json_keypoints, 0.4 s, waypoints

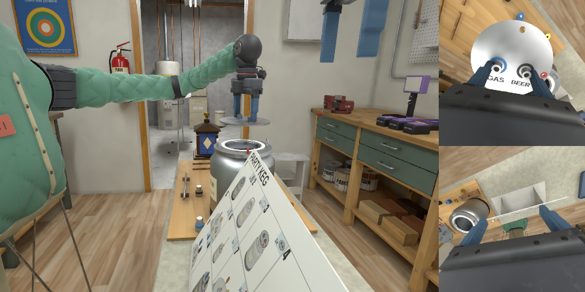R 766 -121 1223, 0 0 -100, 0 -100 0, 110. L 666 326 1061, -1 0 -100, 55 -84 -1, 79. Base. Camera 598 -499 1189, -2 96 -27, 100 2 1
{"right": {"points": [766.4, -120.7, 1343.0, 766.2, -55.9, 1222.8, 766.1, -185.9, 1223.1]}, "left": {"points": [666.6, 325.4, 1180.5, 692.9, 284.5, 1060.2, 638.7, 367.1, 1060.8]}, "base": [0.0, 0.0, 0.000]}

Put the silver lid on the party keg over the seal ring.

{"right": {"points": [766.4, -121.4, 1343.1, 766.3, -56.5, 1223.0, 766.2, -186.5, 1223.1]}, "left": {"points": [654.5, 214.3, 1184.3, 662.3, 170.8, 1064.3, 646.1, 258.0, 1064.4]}}
